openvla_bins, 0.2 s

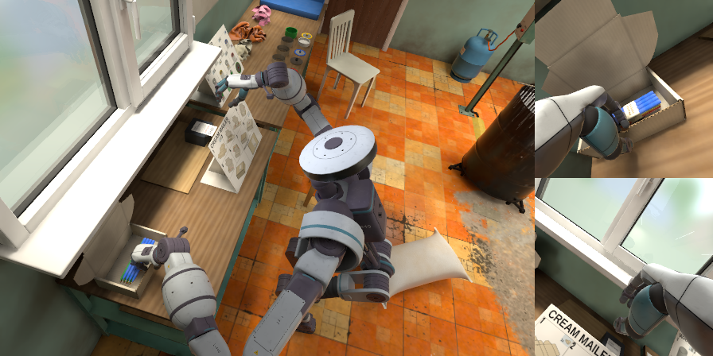R -176 -327 1452, -54 50 68, -84 -41 -36, 31, tips 22 32 153, 30 84 155, 6 84 155. L -443 329 1297, -13 62 77, 97 23 -1, 19, tips 21 -35 153, 30 -77 155, 6 -74 155. Base. Camera 1328, 13 -63 -77

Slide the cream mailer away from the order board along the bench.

128 128 128 128 128 128 66 128 128 128 128 128 128 128 128 128 128 128 128 128 128 128 21 128 126 128 128 130 128 128 131 128 128 128 128
